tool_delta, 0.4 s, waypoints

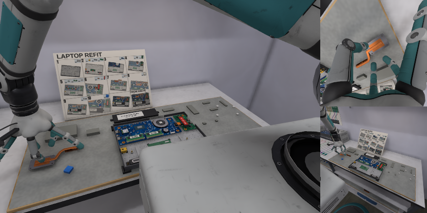R -349 434 412, 0 100 0, -38 0 93, 51, tips 0 -34 147, 113 -37 129, 20 27 146, -20 27 146, -113 -37 129. Base. Camera 501, 3 52 85, 100 -5 0

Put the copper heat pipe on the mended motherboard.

R502501537500501500500t500500500i501500499m500500500r500500500l501500501 B500500500
